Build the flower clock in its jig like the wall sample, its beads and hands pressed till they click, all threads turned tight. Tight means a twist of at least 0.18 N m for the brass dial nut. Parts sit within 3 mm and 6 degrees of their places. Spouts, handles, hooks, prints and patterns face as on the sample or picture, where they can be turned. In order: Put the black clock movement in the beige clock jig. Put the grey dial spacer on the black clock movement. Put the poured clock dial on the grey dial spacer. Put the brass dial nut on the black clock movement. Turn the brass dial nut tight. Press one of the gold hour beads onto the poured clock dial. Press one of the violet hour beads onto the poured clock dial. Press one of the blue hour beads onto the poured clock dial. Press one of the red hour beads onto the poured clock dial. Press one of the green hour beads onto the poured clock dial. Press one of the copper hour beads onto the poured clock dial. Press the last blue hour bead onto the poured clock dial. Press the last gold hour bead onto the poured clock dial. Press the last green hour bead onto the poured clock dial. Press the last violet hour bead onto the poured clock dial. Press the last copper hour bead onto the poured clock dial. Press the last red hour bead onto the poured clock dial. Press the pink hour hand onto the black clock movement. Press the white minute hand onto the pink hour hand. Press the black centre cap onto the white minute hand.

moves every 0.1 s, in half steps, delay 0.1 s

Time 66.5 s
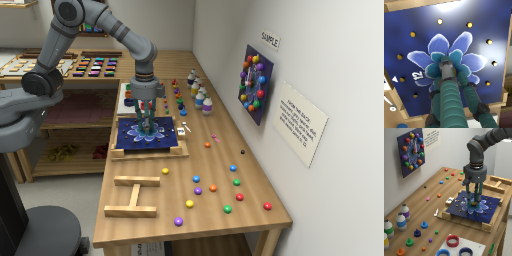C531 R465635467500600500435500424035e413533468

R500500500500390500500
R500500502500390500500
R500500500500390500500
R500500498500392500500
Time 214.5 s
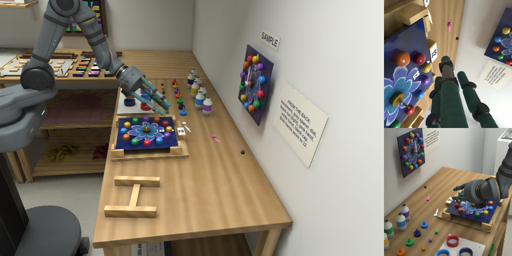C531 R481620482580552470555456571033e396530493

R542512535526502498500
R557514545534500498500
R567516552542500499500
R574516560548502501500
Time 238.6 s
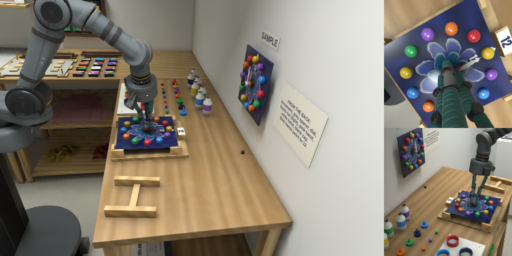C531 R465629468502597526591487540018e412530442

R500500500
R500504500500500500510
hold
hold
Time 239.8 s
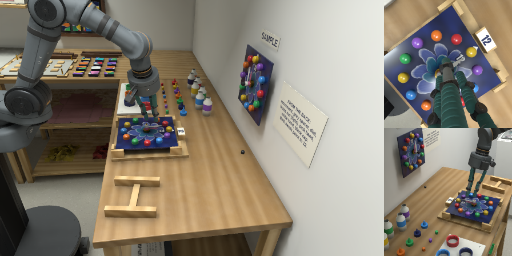C531 R472622468511595529595482525029e410529440

R599512484511536489500
R601516484511536489500
R599518484511536489500
R599518484511536489500
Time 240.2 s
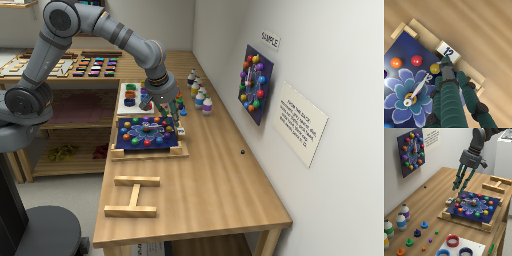C531 R493624464525591532597475497031e419534439

R599518484511536487500
R599518484511536487500
R599518482509536487500
R601518482509536487500
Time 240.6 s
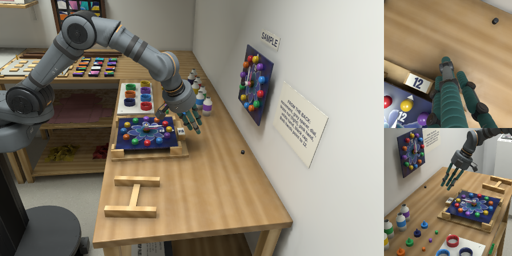C531 R515628461540586531590469470031e429541438

R599518484511536487500
R599518484511536487500
R601518482511536487500
R599518484511536489500
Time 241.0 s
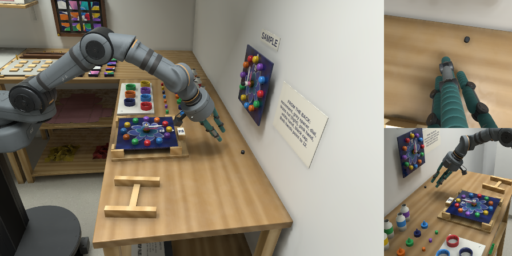C531 R536632457553581526577467445031e439552440

R593516484509534489500
R583516487507530490500
R558516492505522492500
R530516496504512494500
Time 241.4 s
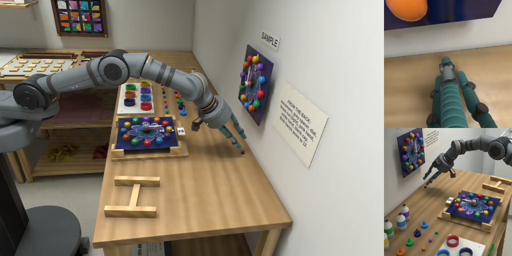C531 R554636454563576518560467427031e449568443

R514510499
R506506500500502498500
hold
hold
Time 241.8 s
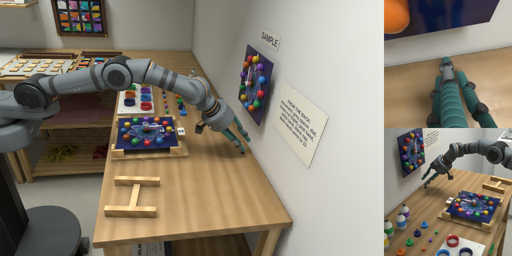C531 R557637453565574516557467425031e451573444

hold
R504516502
R508530501
R508534503
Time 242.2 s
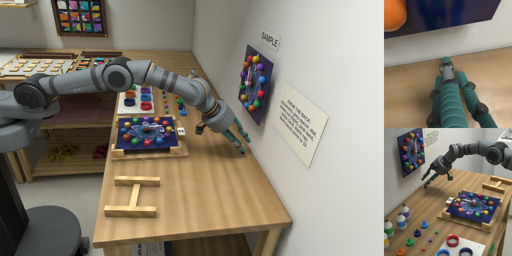C531 R557640454565574516557467425031e451574444

R506526502
R504514500
R502506500
hold
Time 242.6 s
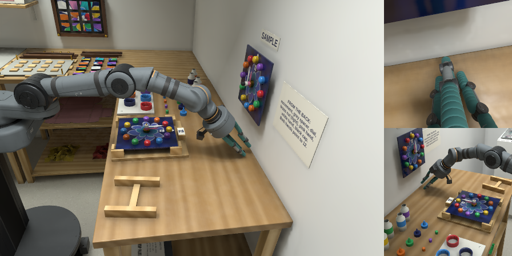C531 R559644454565574516557467425031e452579445

hold
hold
R500500500500500500484
hold
hold
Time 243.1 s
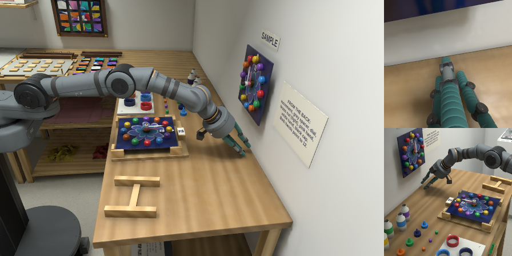C531 R558644454565574516557467425027e452579445

hold
hold
hold
R500500500500500500497
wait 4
R500484500500498500491
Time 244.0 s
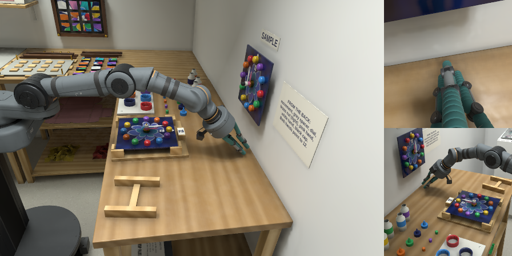C531 R558644454565574516557467425017e452579445

R496468500500498500491
R476460503500496500492
R454462507500492500500e470412504
R430466508500490500500e456398501
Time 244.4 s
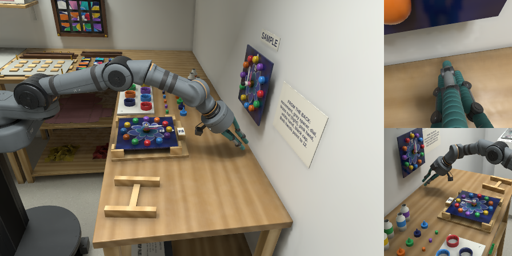C531 R555638455565574518558466426016e451573444

R415474513500490502500e446400495
R403480512500490502500e441408490
R399482512500490502500e439420484
R397484514500490504500e435432480
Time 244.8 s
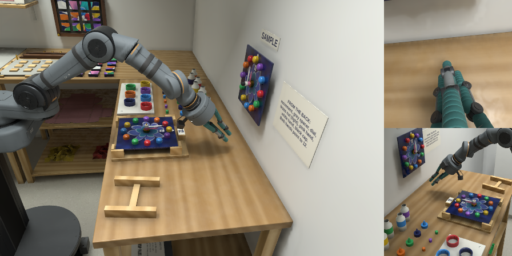C531 R537632457564573522563466430016e440552443

R397484514500488504500e435440478
R397482514500488504500
R399482514500488502500
R399484516500488502500
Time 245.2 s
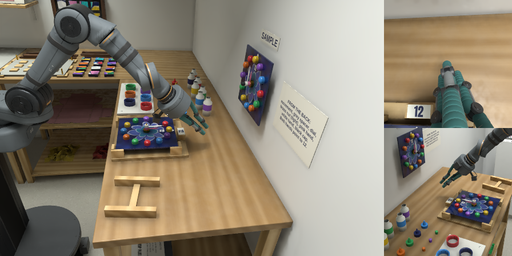C531 R515627459562574526568466435016e425538439

R397484516502488502500
R397486516502488502500
R399486518500488502500
R399488518500488502500
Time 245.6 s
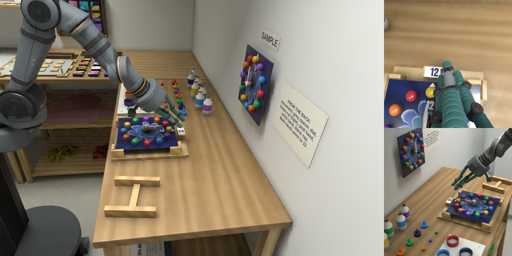C531 R493623462560574530572466440016e409529435

R399490518502488502500
R403492516502488502500
R411494516500488502500
R433502514
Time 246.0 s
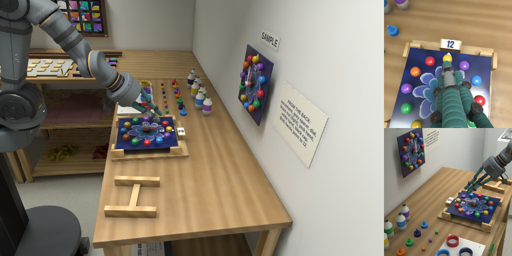C531 R472620465558574535577466446016e391524432

R461512510500494502500e482500493
R484514507e501502492
R494510502502498502500
hold
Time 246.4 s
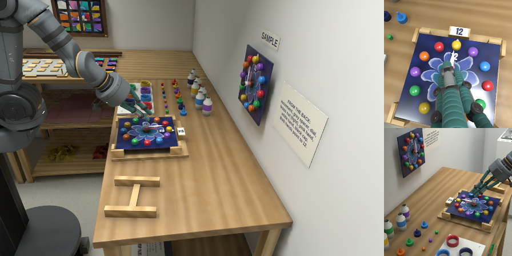C531 R465622466556574537579466449016e385523430

hold
R500500502
hold
hold
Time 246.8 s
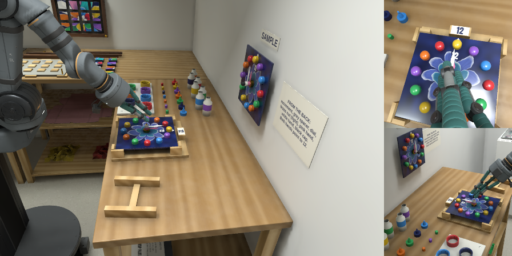C531 R464622466556574537579467449016e385523430

R500500500500496500500
R500500500500492500500
R500500500500486500500e511506479
R500502500500478500500
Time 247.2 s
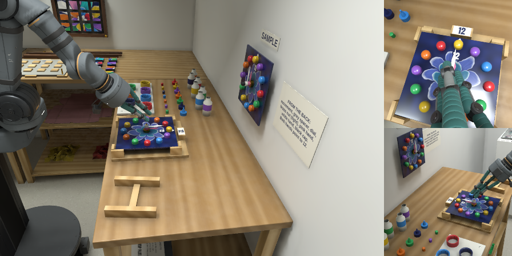C531 R464622467554574539581467452016e386523429

R500502500500474500500
R500504500500474500500e521510477
R500504500500478500500
R498502500502484500500
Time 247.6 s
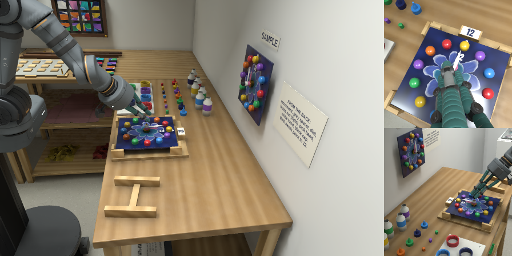C531 R464623467546575548589467468016e390525425

R500500500500492500500
hold
hold
hold
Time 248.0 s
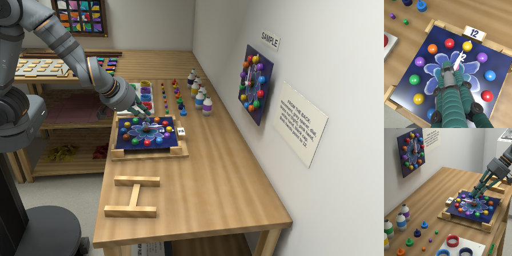C531 R464623467543575551590467472016e392526423

R500506500
R500514500
R500516498
R500512498
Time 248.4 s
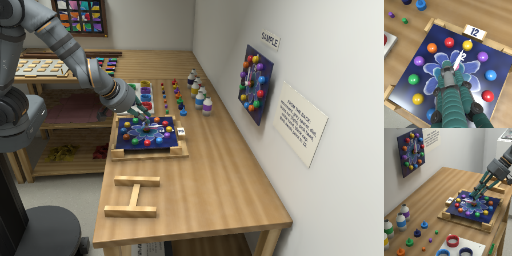C531 R464625467543575551590467472016e393526423

hold
hold
hold
R500506500e501508492
R500512500
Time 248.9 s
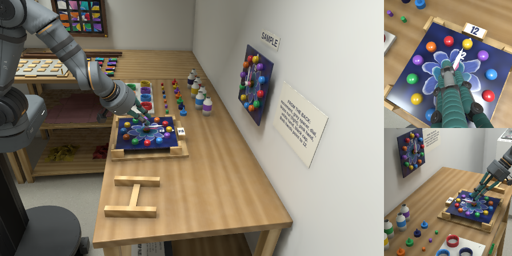C531 R464626466543575551590467472016e394527423

R500516500
R502520502
R500524502
R502524502e508514498
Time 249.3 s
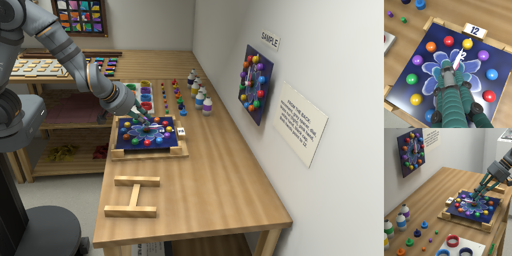C531 R464626466544574551590466472016e394528422

Re510514499
hold
R502526502
hold
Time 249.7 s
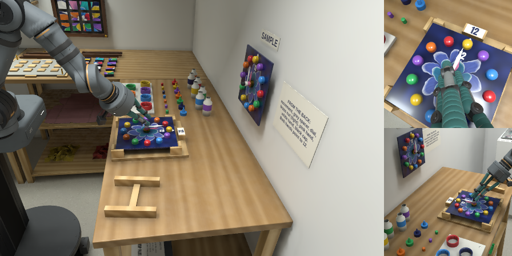C531 R464626466544573552590466472016e394529421

hold
R500518500
R500510500
R500500500
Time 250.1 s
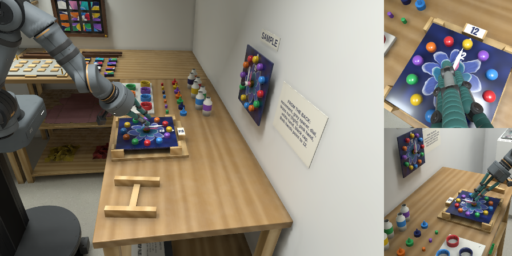C531 R464626466544573552590466472016e393529421

R500492500
hold
hold
R500496498
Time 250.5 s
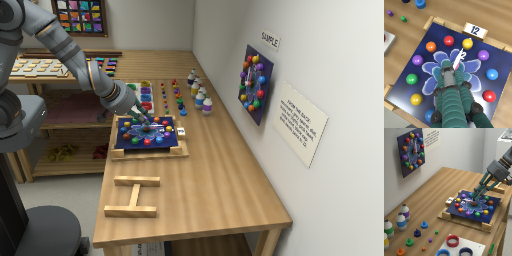C531 R464626467543575551590467472016e393528422

hold
hold
hold
hold
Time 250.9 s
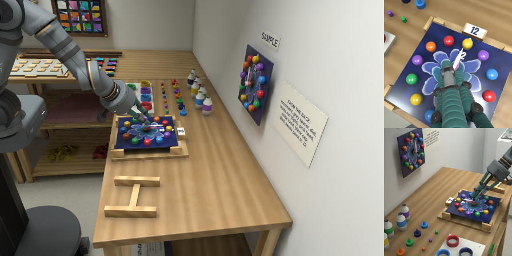C531 R464625466543575551590467472016e393528421

R500502500
R500506500500500500510
R500504500500500500509
hold
R498502500
